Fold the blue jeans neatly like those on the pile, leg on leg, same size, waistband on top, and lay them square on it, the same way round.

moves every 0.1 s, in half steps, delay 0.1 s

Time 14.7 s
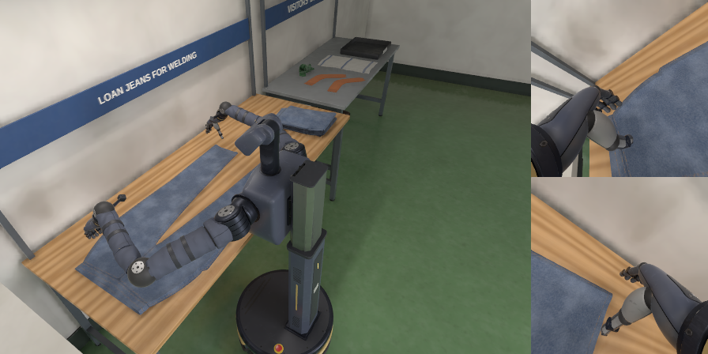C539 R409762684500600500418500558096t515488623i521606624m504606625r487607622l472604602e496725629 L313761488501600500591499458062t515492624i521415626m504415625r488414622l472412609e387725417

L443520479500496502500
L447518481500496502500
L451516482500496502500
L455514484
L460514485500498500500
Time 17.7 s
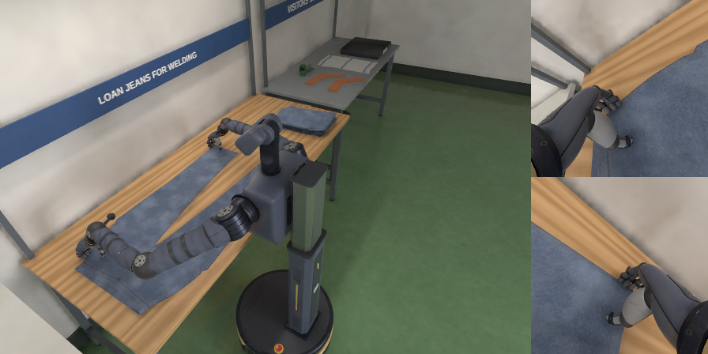C539 R407787684500600500416500554062t515508624i521585625m504585625r488586622l473588609e492736625 L297787487500600500595500470062t515492624i521415626m504415625r488414622l472412609e384735430

L500500500
hold
R500500500
R500504500 L502504500
R500508500 L502508500
hold
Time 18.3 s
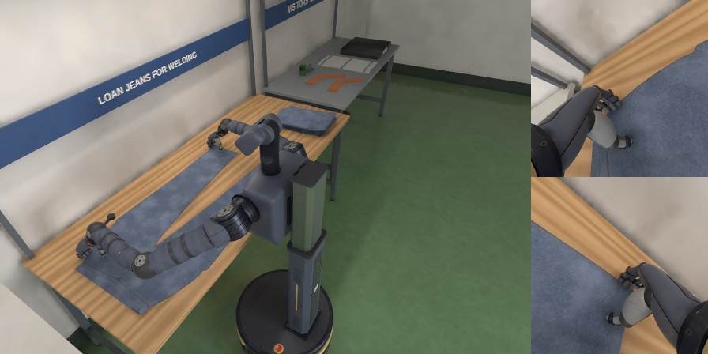C539 R407788684500600501416500554062t515508624i521585625m504585625r488586622l473588609e492736625 L297788487500600500595500470062t515492624i521415626m504415625r488414622l472412609e384736430

hold
hold
R502502498t500505500i500496500m500496500r500496500l500495500 L502504500t500495500i500504499m500504500r500504500l500505500
R504504497t500506500i500495500m500495500r500495500l500494500e507496505 L504504497t500494500m500505500r500505500
R506504497i500495500m500495500r500495500l500494500 L506504497i500505500r500505500l500505500
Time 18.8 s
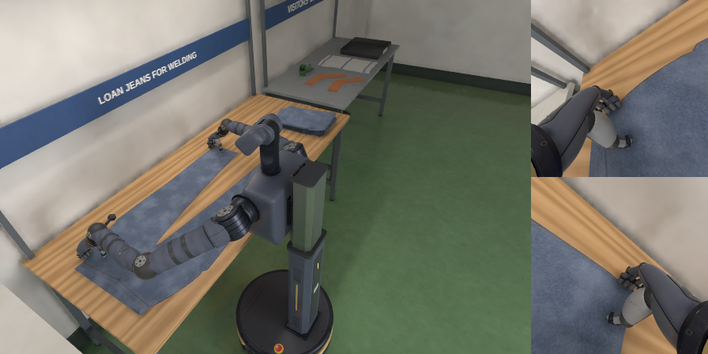C539 R408788683500600500416500554057t515511624i521582625m504582625r488583622l473583609e493736625 L298788487500600500595500470057t515489624i521418625m504417625r488417622l472417609e384736430

R504504497t500505500i500495500m500495500r500495500l500494500 L504504497t500495500i500505500m500505500r500505500l500505500
R504504497t500504500i500495500m500495500r500495500l500494500 L504504497t500496500i500505500r500505500l500505500
R504504497t500504500i500495500m500495500r500495500l500494500 L504504499t500496500i500505500m500504500r500505500l500505500e501492492
R506504497t500504500i500495500m500495500r500495500l500494500 L506504499t500495500i500505500m500504500r500505500l500505500e501494492
Rt500504500i500495500m500495500r500495500l500494500 L506504497m500504500r500505500l500505500
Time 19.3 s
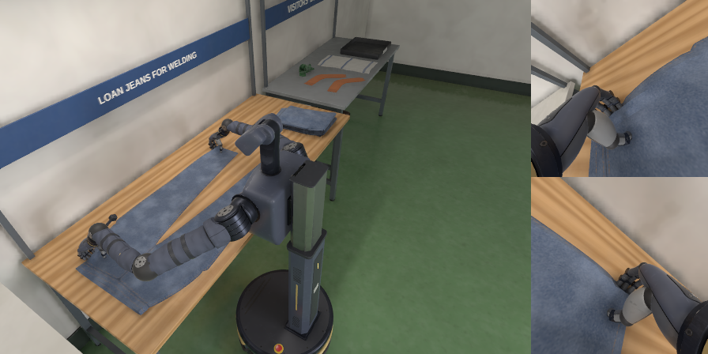C539 R409788682500600500416500554044t515516624i521575625m504575625r488575622l472574609e496736626 L299788487500600500595500470046t515485624i521424625m504423625r488425622l472424609e384735428

R504504499t500504500i500495500m500495500r500495500l500495500 L506504497t500496500i500504500m500504500r500505500l500505500
R506504497t500504500i500495500m500495500r500495500l500495500 Lt500496500i500504500m500504500r500505500l500505500
R506504497t500505500i500494500m500495500r500495500l500495500 L504504497t500496500i500504500m500504500r500505500l500505500
R506504497t500505500i500494500m500495500r500495500l500495500 L506504497t500496500i500504500m500504500r500505500l500505500
Rt500505500i500494500m500495500r500495500l500495500 L506504497t500495500i500504500m500504500r500505500l500505500
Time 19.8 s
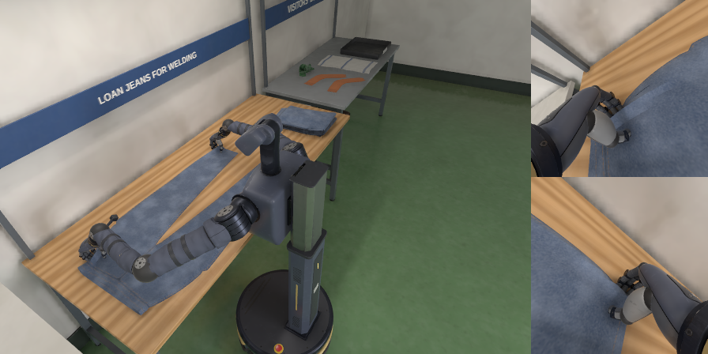C539 R410788682500600501416500554031t515521624i521568626m504567625r488567622l472566609e498736626 L300788486500600500595500470035t515479624i521429625m504429625r488432622l472432609e385735427

R506504497t500505500i500494500m500495500r500495500l500495500 L506504499t500496500i500504500m500504500r500505500l501505500
R506504497t500505500i500493500m500495500r500495500l500495500 L506506499t500496500i500504500m500504500r500505500l501505500
R506504499t500505500i500493499m500495500r500495500l500495500 L506506497t500496500i500505500m500504500r500506500l500505500
R504504499t500505500i500493499m500495500r500495500l500495500 L506504497t500496500i500505500m500504500r500506500l500505500
R504506497t500505500i500493500m500495500r500495500l500495500 L504504497t500496500i500505500m500504500r500506500l500505500
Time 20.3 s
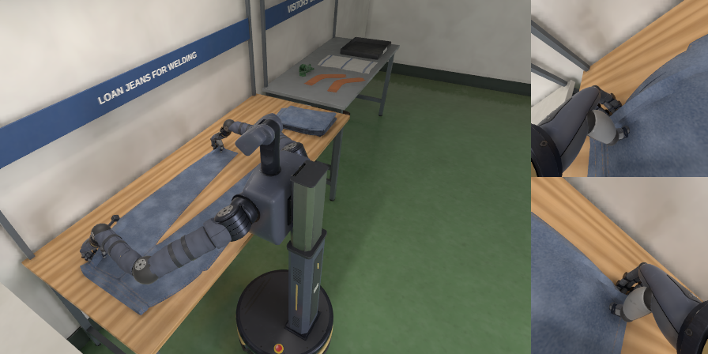C539 R411788681500600501416500554017t515527625i521559625m504559625r488559622l472558609e500736627 L302788486500600501595500470023t515473624i521435625m504436625r488440622l472440609e385735425

R506506497t500506500i500495500m500495500r500494500l501495500 L504506497t500496500i500505500m500504500r500506499l500505500
R506504499t500506500i500494500m500495500r500494500l501495500 L506506497t500495500i500506500m500504500r500506499l500505500
R506506499t500507500i500492499m500495500r500494500l500495500 L506506497t500495500i500506500m500504500r500506500l500505500
R506506497t500507500i500491498m500494500r500494500l500496500 L506506497t500495500i500506499m500504500r500505500l500505500
Rt500508499i499496498m500494499r500495500 Lt500494500i500507499m500504500r500505500l500505500
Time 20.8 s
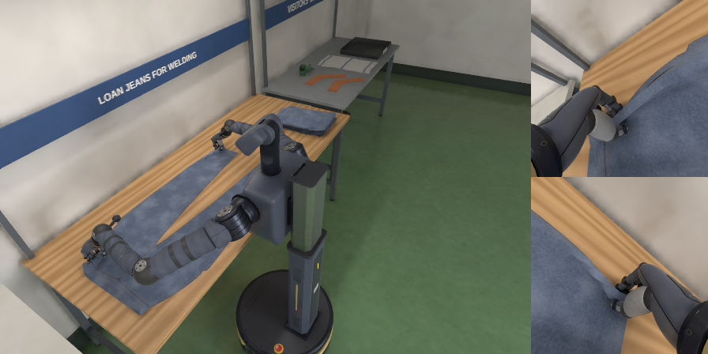C539 R412788680500600501416499554005t515532625i522552626m504553626r488550622l472550609e502737627 L303788485500600501595500470012t515468625i521442626m504441625r488449622l472448609e386735424

Rt500504499i499498499m500493499 Lt500494500i500507500m500505500r500504499l500503500
Rt501518494i499489496m500495497 Lt500493500i500506500m500505500
Rt503532487i498482492m500492495 Lt500492499i500508498m500506499
Rt505542479i497478489m501489493 Lt500496499i500508498m500506500
Rt504541480 Li499504499m500506500r500501500
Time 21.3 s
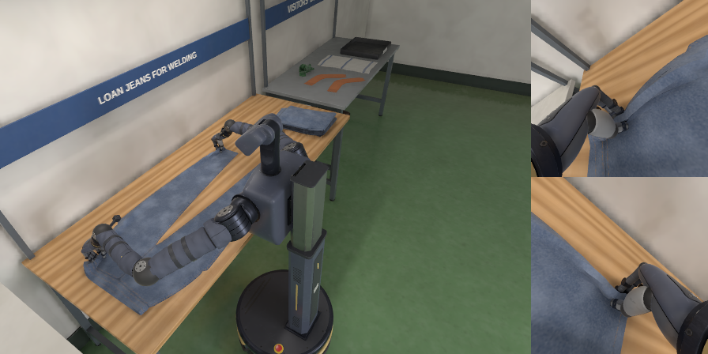C539 R413788680500600501416499554002t516535625i523551626m504552626r488548622l472549609e502737627 L303788485500600501595500470005t515467626i522447626m504446626r487452621l472451609e386735424

Lt500492498m500502499
Lt502478493i498510496m500504497
Lt504465486i498517493m500508495
Lt506458479i498522489m501511494
hold
hold
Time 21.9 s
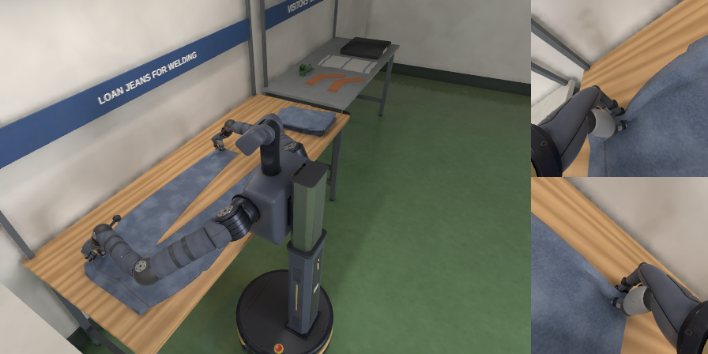C539 R413788680500600501416499554001t517535625i522551626m505552626r488548622l472549609e502737627 L303788485500600501595500470001t515463625i522447626m505447626r487453622l472451609e386735424

hold
hold
R500496502 L500500500
R500484500 L500492498
R500474500 L502486498
R504468499 L504478497
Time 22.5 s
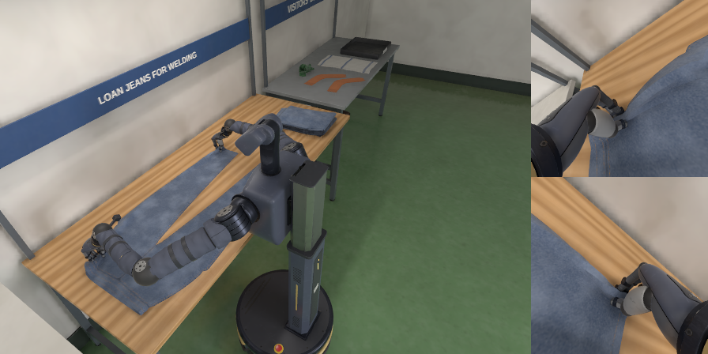C539 R413786680500600500416500554001t517536625i522552626m506552626r488548622l472549609e503736628 L303787485501600500595500470000t515462625i522447626m506447626r487452622l472451609e386734423

R506466499 L503474496t505462480
R504464497 L503472496
R504464497 L503472496
R506464497 L504472497500502500500
R510462499 L505472495
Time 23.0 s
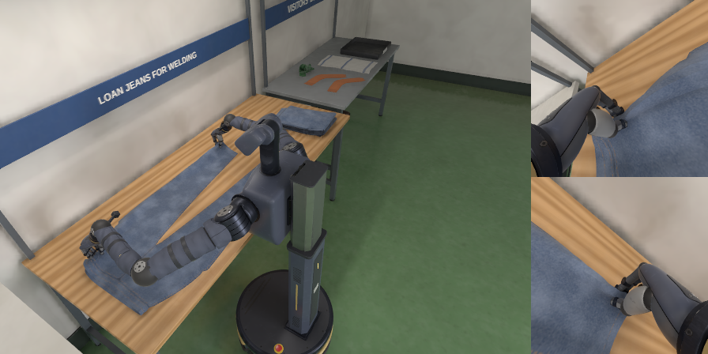C539 R414777679500600500416500554001t517536625i522552626m506552626r488548622l472549609e505733629 L304780485500600500595500470000t515462625i522446626m506447626r487452622l472451609e386732421

R510460497 L507470493
R511460494 L507470493500502500500
R515460494 L509468493
R517458494 L509468491500502502500
R519458489 L511466490500502502500
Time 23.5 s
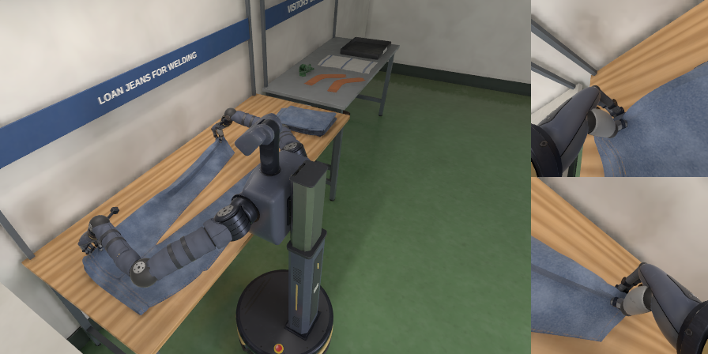C539 R416767678500600501416500554001t517536625i522552626m506552626r488548622l472549609e509729631 L307773483500600500595500468000t515462625i522446626m506446626r487452622l472451609e387729418

R521458489 L513468490500504500500
R521460489e521478507 L515468490
R523462489 L515470488500502500500
R524462487 L515470490500504500500
R526464486 L517472488
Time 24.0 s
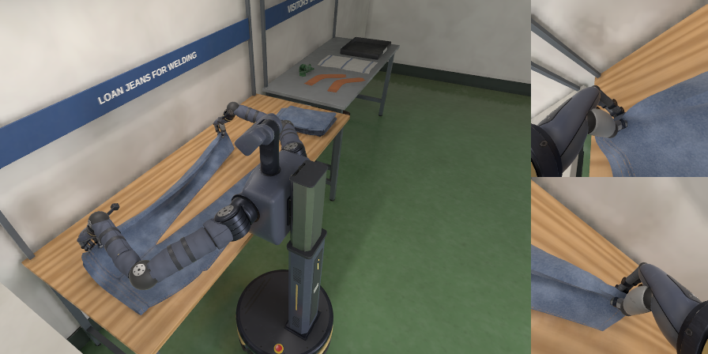C539 R422757674500600501416500554001t517536625i522552626m506552626r488548622l472549609e515725632 L310765481500600500594500465000t515462625i522446626m506447626r487452622l472451609e389726414

R526466486 L517472488500504500500
R528466486 L518474487500504500500
R528468484 L518474485500504500500
R528470484 L518476485500504500500
R530472484 L518478485500504500500
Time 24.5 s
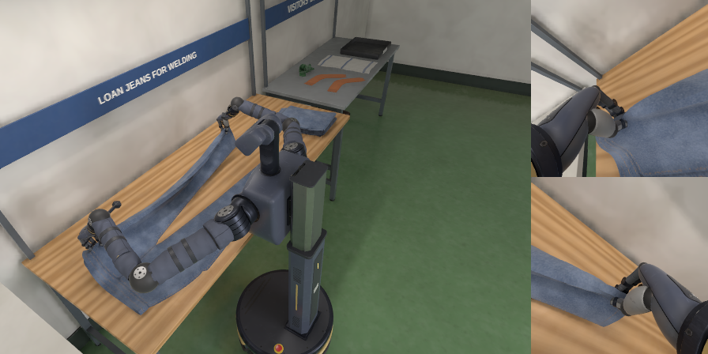C539 R428748670500600501416500554001t517536625i522552626m506552626r488548622l472549609e523722632 L315759478500600500592500462000t515462625i522446626m506447626r487452622l472451609e391723409

R528476486 L518480487500506500500
R528478486 L520480485
R528480484 L518482487500504500500
R526482484 L518484485500504500500
R526484486 L518486487500504500500
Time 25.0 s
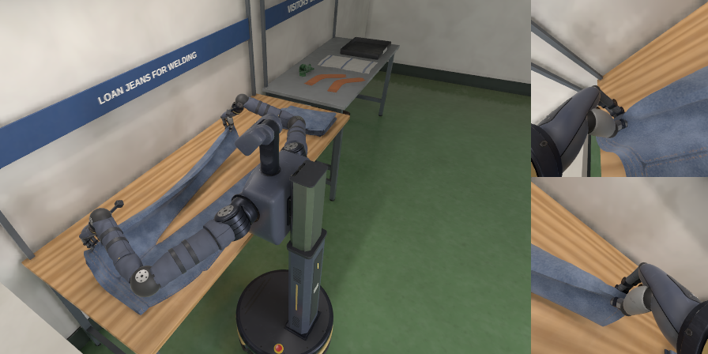C539 R435742665500600501416499554001t517536625i522552626m506552626r488548622l472549609e530720632 L320754475500600500591500458000t515462625i522446627m506447626r487452622l472451609e395721404

R526484486 L517488488500504500500
R524486487 L515488488500504500500
R521488489 L515490488500504500500
R513492494 L509492493
R506496497
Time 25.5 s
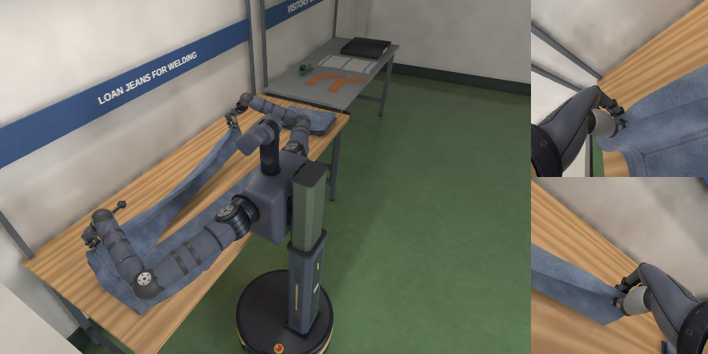C539 R441739662500600501416500554001t517536625i522552626m506552626r488548622l472549609e535719631 L325752472500600500589500455000t515462625i522446627m506447626r487453622l472451609e397719400

hold
R502500502
hold
hold
hold
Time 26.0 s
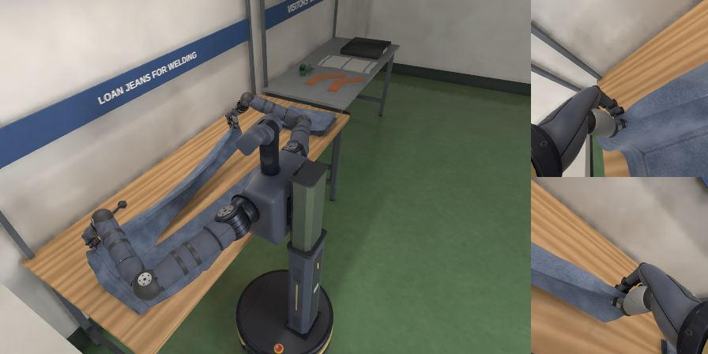C539 R441739662500600500416500554001t517536625i522552626m506552626r488548622l472549609e535719631 L325752472500600500589500455000t515462625i522446627m506447626r487453622l472451609e397719400

hold
hold
hold
hold
hold
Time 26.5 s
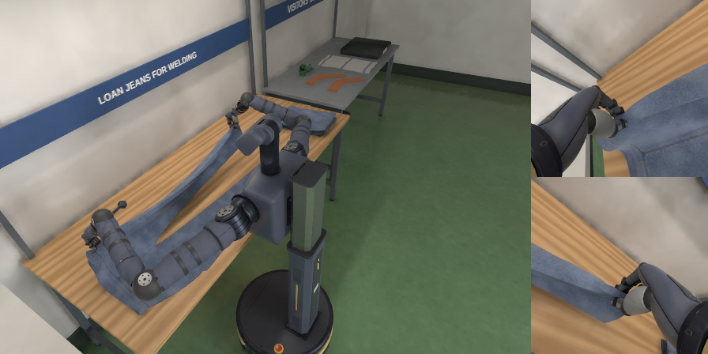C539 R442739662500600500416500554001t517536625i522552626m506552626r488548622l472549609e535719631 L325752472500600500589500455000t515462625i522446627m506447626r487453622l472451609e397719400

hold
hold
hold
hold
hold
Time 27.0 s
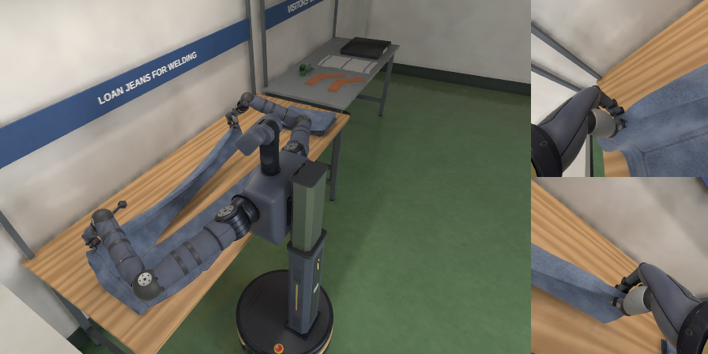C539 R442739662500600500416500554001t517536625i522552626m506552626r488548622l472549609e535719631 L325752472500600500589500455000t515462625i522446627m506447626r487453622l472451609e397719400

hold
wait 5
B492500500
B478500500
B462500500
B451500500
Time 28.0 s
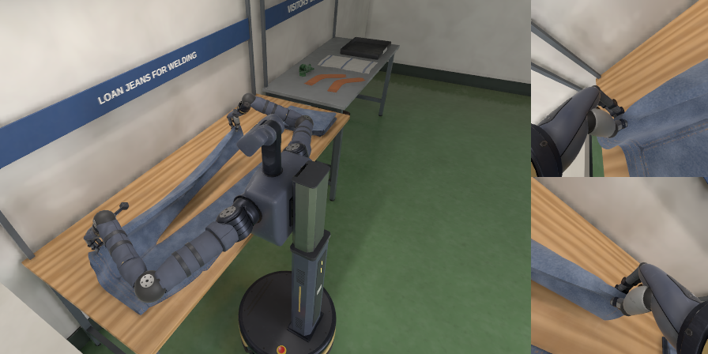C539 R448740658501600500416500554001t517536625i522552626m506552626r488548622l472549609e543719627 L331753468501600500589499455000t516462625i522446627m506447626r487453622l472451609e405719396

B447500500
B449500500
B457500500
B471500500
B487500500
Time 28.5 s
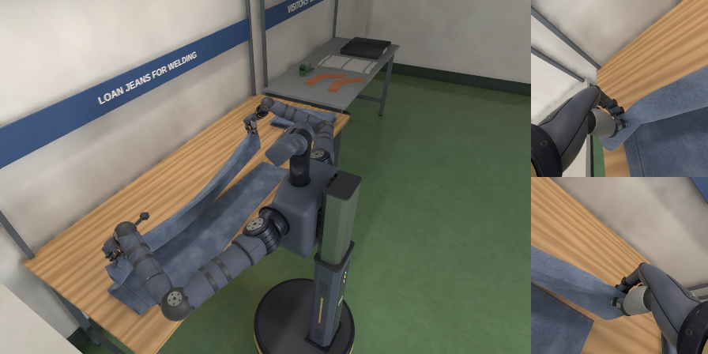C539 R470739644500600501416499554001t517536625i522552626m506552626r488548622l472549609e563719614 L353751454500600501589500455000t515462625i522446627m506446626r487453622l472451609e425719383

hold
hold
hold
hold
hold
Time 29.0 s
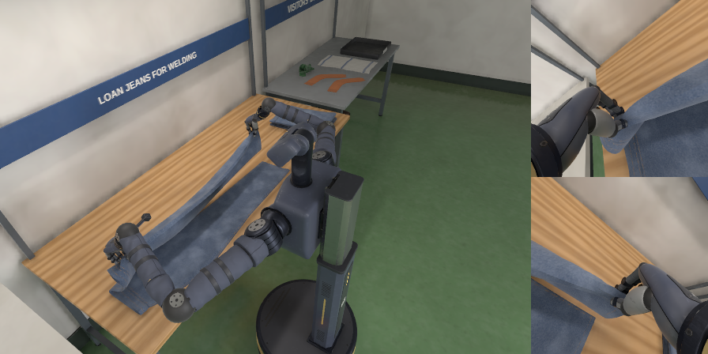C539 R469739644500600500416500554001t517536625i522552626m506552626r488548622l472549609e563719613 L353752454500600500589500455000t515462625i522446627m506446626r487453622l472451609e425719383

hold
hold
hold
hold
R502498500 L502498500
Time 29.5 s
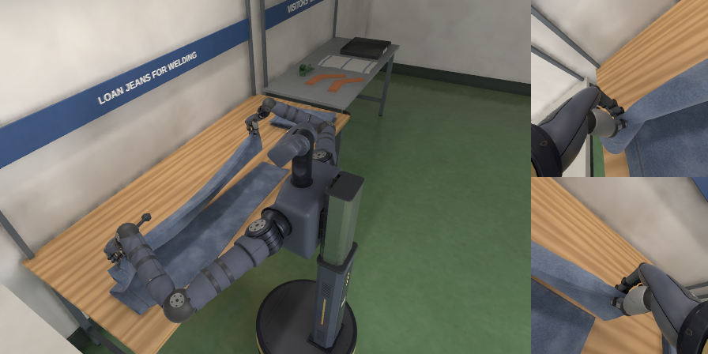C539 R469739644500600500416500554001t517536625i522552626m506552626r488548622l472549609e563719613 L353752454500600500589500455000t515462625i522446627m506446626r487453622l472451609e425719383

hold
R500500500
hold
hold
hold
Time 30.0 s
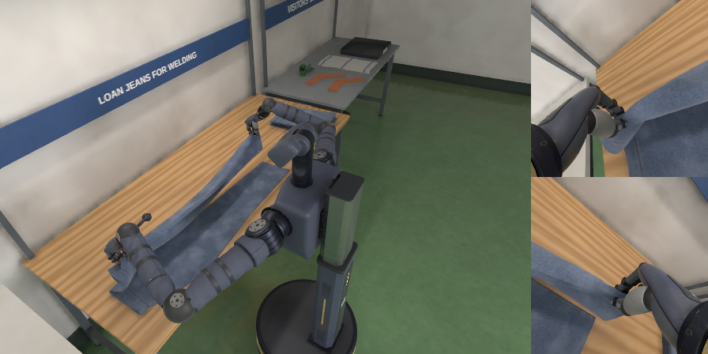C539 R469739644500600500416500554001t517536625i522552626m506552626r488548622l472549609e563719613 L353752454500600500589500455000t515462625i522446627m506446626r487453622l472451609e425719383

hold
hold
hold
hold
hold
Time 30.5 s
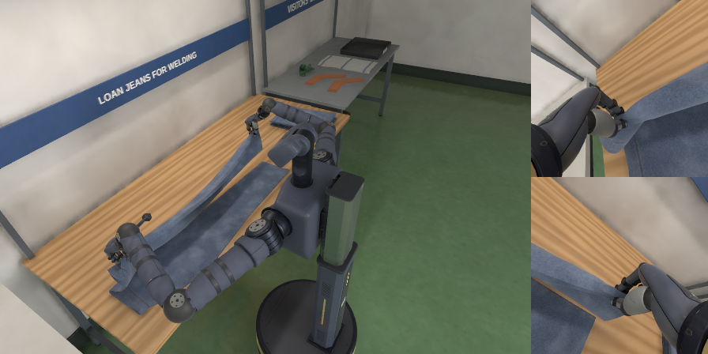C539 R469739644500600500416500554001t517536625i522552626m506552626r488548622l472549609e563719613 L353752454500600500589500455000t515462625i522446627m506446626r487453622l472451609e425719383

hold
hold
hold
hold
hold
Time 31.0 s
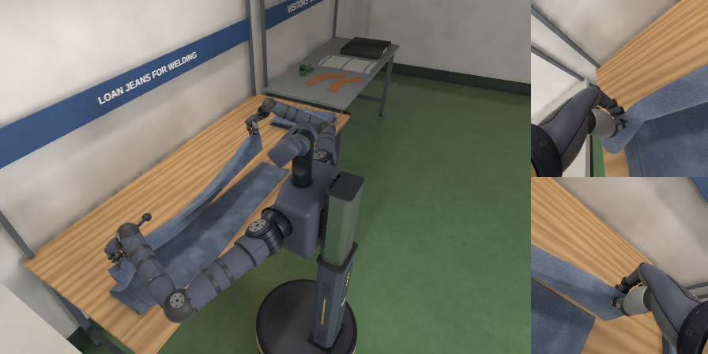C539 R469739644500600500416500554001t517536625i522552626m506552626r488548622l472549609e563719613 L353752454500600500589500455000t515462625i522446627m506446626r487453622l472451609e425719383

hold
hold
hold
hold
hold
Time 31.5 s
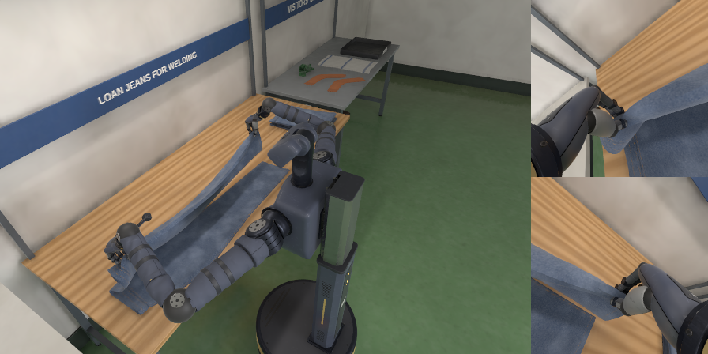C539 R469739644500600500416500554001t517536625i522552626m506552626r488548622l472549609e563719613 L353752454500600500589500455000t515462625i522446627m506446626r487453622l472451609e425719383

hold
hold
hold
hold
hold
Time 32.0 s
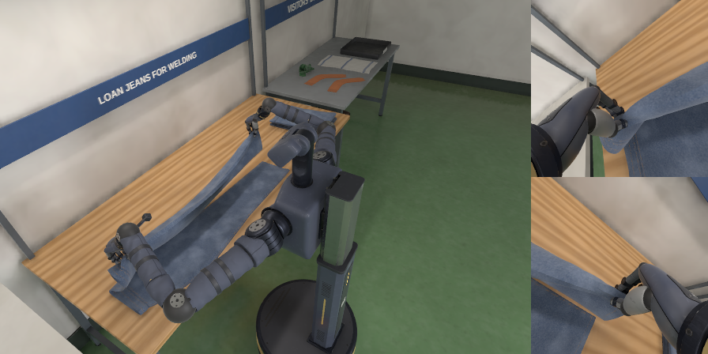C539 R469739644500600500416500554001t517536625i522552626m506552626r488548622l472549609e563719613 L353752454500600500589500455000t515462625i522446627m506446626r487453622l472451609e425719383

hold
hold
hold
hold
R502500502 L500500498
R504508499 L503504496500502500500
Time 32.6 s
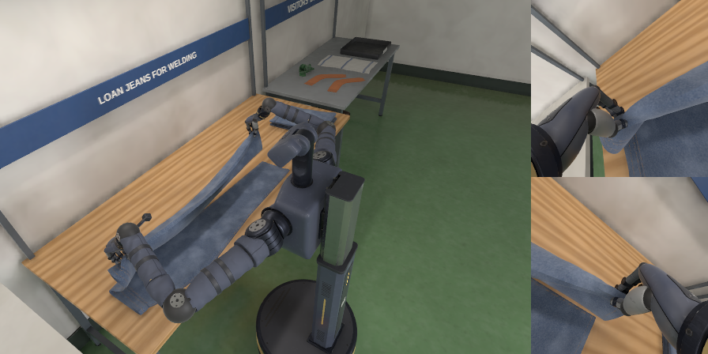C539 R469739644500600500416500554001t517536625i522552626m506552626r488548622l472549609e563719613 L353752454500600500589500455000t515462625i522446627m506446626r487453622l472451609e425719383

R508520497 L509506491500506500500
R510526497 L513510490500508500500
R512526496 L515512490500508500500
R511528494 L513512490500510500500
R513530494 L513514490500510500500
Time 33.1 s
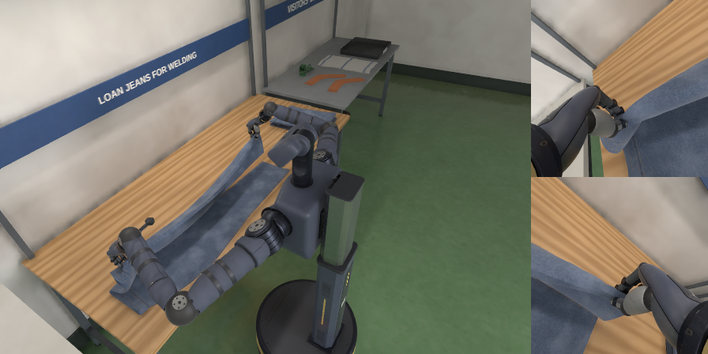C539 R471746642500600501416500554001t517536625i522552626m506552626r488548622l472549609e568719612 L356755452500600500586500449000t516462625i522446627m506447626r487453622l472451609e429718379

R515532492 L515516488500510500500
R517532492 L515516488500510500500
R517530492 L515518490500510502500
R519530489 L515518490500512502500
R521532489498498500500 L515520488500512500500
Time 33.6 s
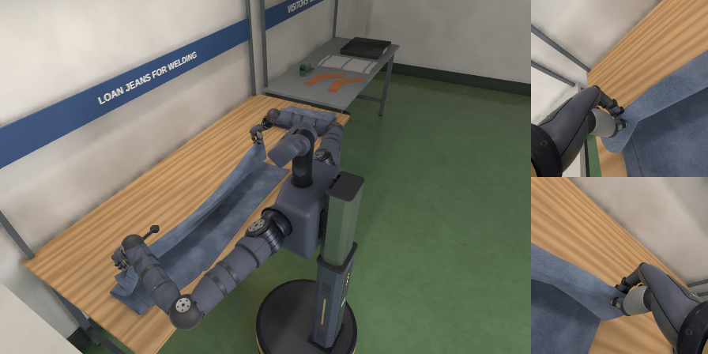C539 R475754640500600501416500554001t517536625i522552626m506552626r488548622l472549609e574719610 L360760450499600500580500441000t516461625i521446627m506447626r487453622l472451609e433716375

R522530487 L513520488500510500500
R526528484500500500500 L513522490500508500500
R528528484 L515524490500506500500
R530526484 L513524490500506500500
R532526482 L513526490
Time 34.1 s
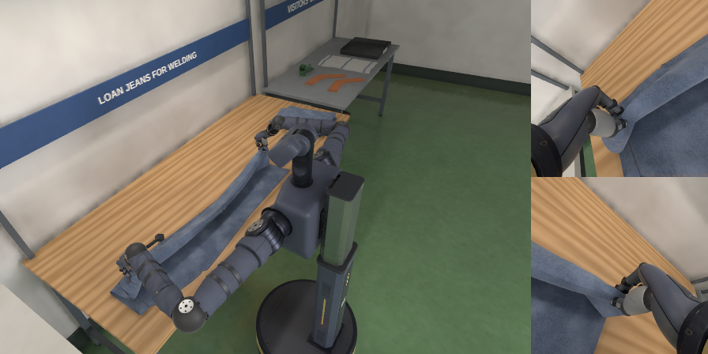C539 R482762636500600500416500554001t517536625i522552626m506552626r488548622l472549609e582716607 L363766448500600500576500435000t516461625i521446627m506447626r487453622l472451609e436714373

R530528482 L511526490500504500500
R526528484 L511524492500506500500
R524530487 L509524493500506500500
R523530489 L507526493500506500500
R519530489 L505526495
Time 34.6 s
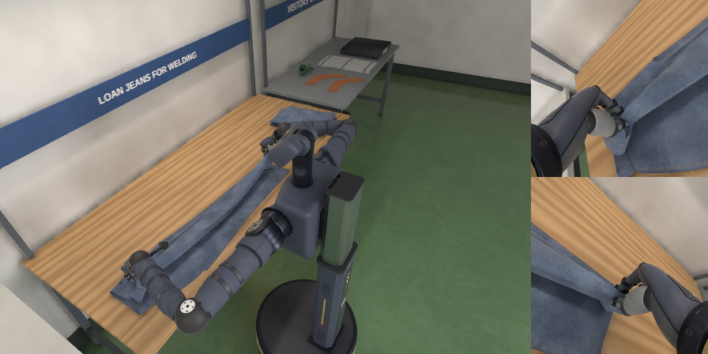C539 R489770631500600500416500554001t517536625i522552626m506552626r488548622l472549609e588711604 L366773446500600500573500431000t516461625i521446627m506447626r487453622l472451609e438713371

R517532490 L506524497
R515532490 L504522497500502500500
R513530492 L504522497
R511528494 L504522497
R509526495 L502520498
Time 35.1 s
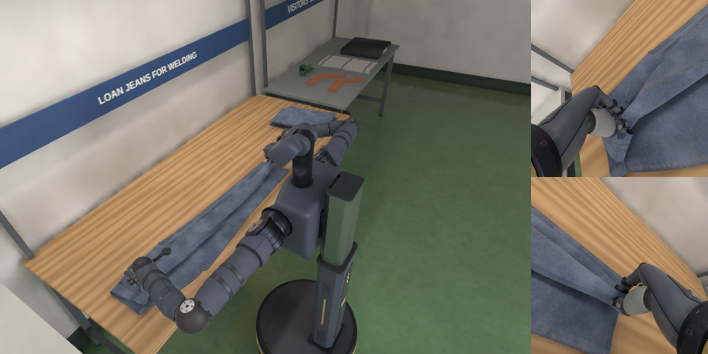C539 R493778629500600500416500554001t517536625i522552626m506552626r488548622l472549609e590710603 L367779445500600500572500431000t516461625i521446627m506447626r487453622l472451609e438713371

R509526493 L502518498500502500500
R507524493 L502516500
R504514497 L502510500
L500504498
hold
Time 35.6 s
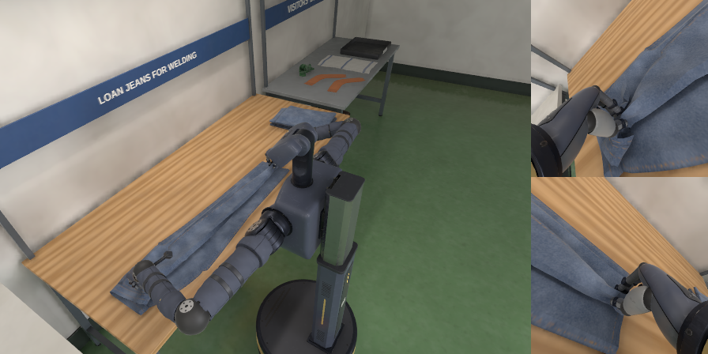C539 R494782628500600500416500554001t517536625i522552626m506552626r488548622l472549609e591710603 L367782445500600500571500430000t516461625i521446627m506447626r487453622l472451609e437714371

R500500498
L500500500
Rt503538481i496477489m499489494 Lt504463481i498523489m499511494
R502502500t501523490i498490496m499500498r499509501l497509503 L502502498t502478490i499510496m499500498r499490502l497491502
R504504497t498493499i499519502m499519501r498527502l496526503 L506504497t499510500i500482501m499485500r498475503l498479503
R505504495t498471500i500536501m500531501r498538501l501531501 L505504495t499534501i500466500m500466500r497460501l499463500
R507504495t498463500i499531499m500532499r500527499l502527498 L505504495t499540501i499472499m500470500r501473499l502469497
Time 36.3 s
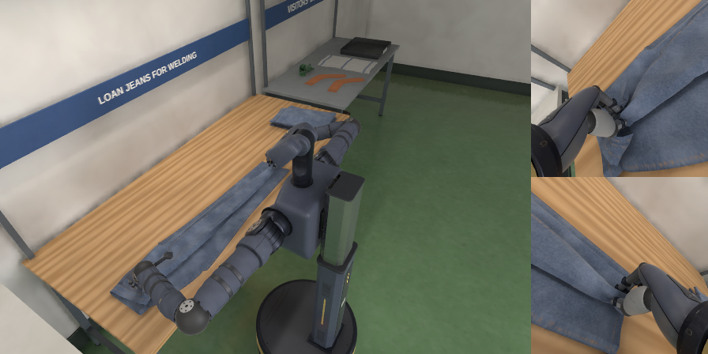C539 R495783628500600500416500554012t516536624i522561628m504563627r486565624l468567613e591709603 L368783444500600500571500430010t516462624i521437627m504437626r486435624l470436612e438713371

R508504497t499474499m500519498r502512498l501515497 L506504497t500527499i500481497m500482499r503487498l503483497
R506504497t500491499i499508498m500508499r502507498l502510497 L508506497t500509498m500493499r502493498l502493498
R508504497i500504499m500502500 L508504497
R507502495 L507502495i500499500
R509502495l500503499 L509502495
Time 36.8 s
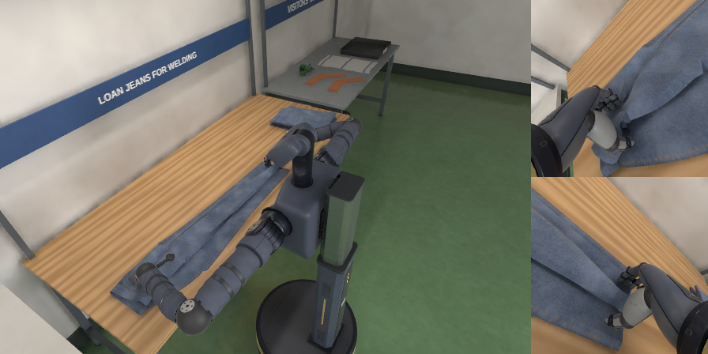C539 R497784627500600500416500554070t515504624i521589626m504589626r488589622l473590609e592708602 L370784443500600500571500430070t515496624i521411625m504411625r487410622l472410609e439712370

R509502493 L511502494
R511502492 L511502492
R511500492 L511500492
R513500492 L513500492
R513500492 L513500492
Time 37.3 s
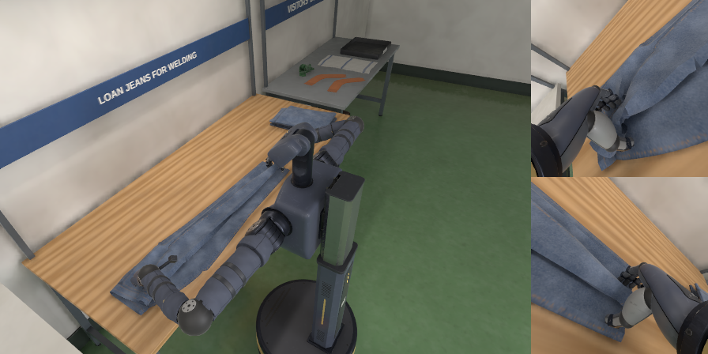C539 R499785625500600500416500554070t515504624i521589625m504589626r488590622l473592608e594706600 L373784442500600500571500430071t515496624i521410625m504410625r487410622l472410609e441710369

R515500490 L515500490
R517500490 L515500490
R517500490 L515500490
R515498490 L517500492
R515498490 L517500490
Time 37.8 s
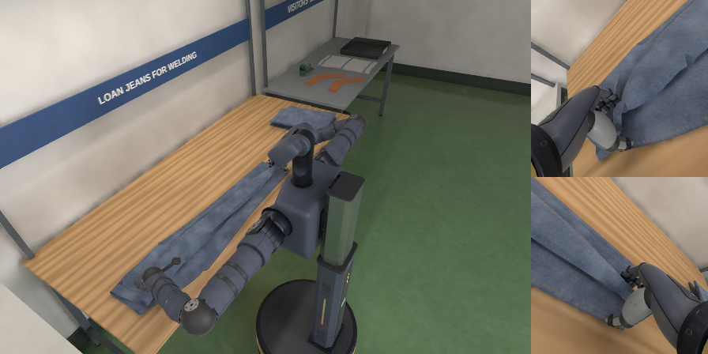C539 R503785622500600500416500554070t515504624i521589625m504589626r488590622l473592608e596702598 L377785439500600500571500430071t515496624i521410625m504410625r487410622l472410609e444706367

R515500492 L515500490
R517500490 L517500490
R515500490 L515500490
R509500495 L509500495
hold
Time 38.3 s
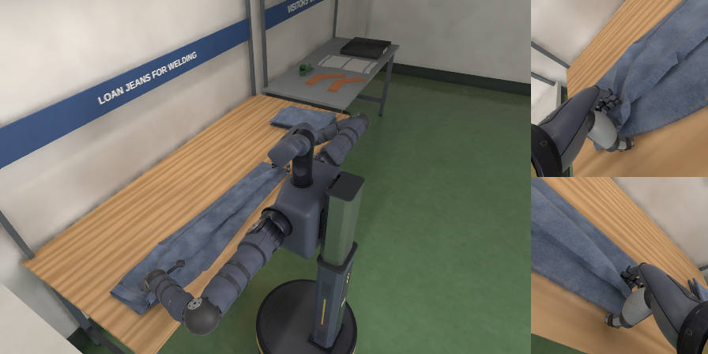C539 R507784620500600500416500554070t515504624i521589625m504589626r488590622l473592608e599699596 L381784436499600500571501430071t515496624i521410625m504410625r487410622l472410609e447703366

hold
Li500501500
hold
L500498498
R504494497 L502492498
R506488497e507496493 L506488497
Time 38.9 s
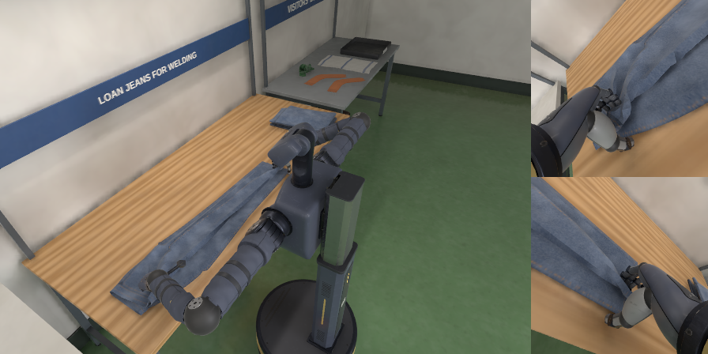C539 R507784620500600500416500554070t515504624i521589625m504589626r488590622l473592608e599699596 L381784436500600500571500430071t515496624i521410625m504410625r487410622l472410609e447703366

R507484495e509492491 L507486495
R509484495e511490488 L509486495
R511490494 L509488495
R511494492 L511492492
R513496492 L513494492
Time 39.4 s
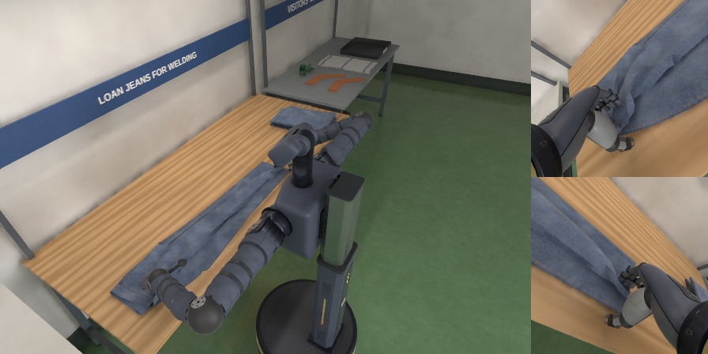C539 R510781618500600500416500554070t515504624i521589625m504589626r488590622l473592608e601696593 L383781435500600500571500430070t515496624i521411625m504410625r487410622l472410609e450700365

R515498492 L515498490
R517500490 L517498490
R517500488 L517498490
R517498488 L517498488
R519498489 L519498489
